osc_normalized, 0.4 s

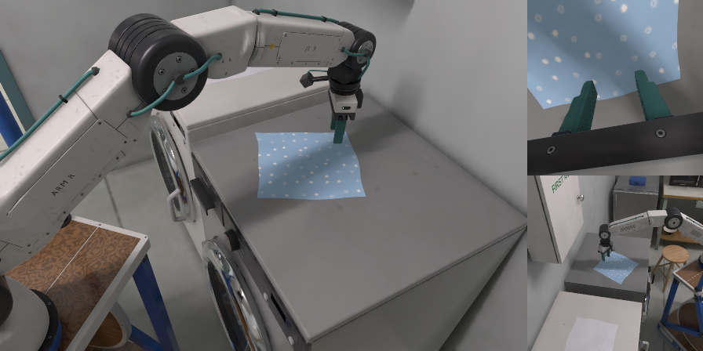R 676 624 74, 0 0 -100, -31 95 0, 45. Camera 743 -178 667, -22 69 -69, 95 30 0

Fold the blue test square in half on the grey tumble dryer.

[0.224, -0.082, -0.235, 0.003, -0.006, 0.033, 0.17]
